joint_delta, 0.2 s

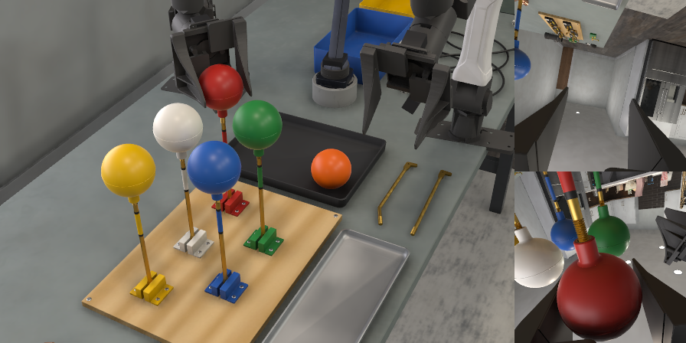R joints 26 -6 125 -29 72 0, 461 -44 258, 72 69 0, -69 72 0, 75. L joints 9 -7 101 19 91 1, 501 233 270, 91 -13 -40, 14 99 -1, 75. Camera 1339 393 842, -73 -32 -60, -37 93 -4

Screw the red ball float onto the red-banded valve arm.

R479441549511477500500 L500500500500500500499
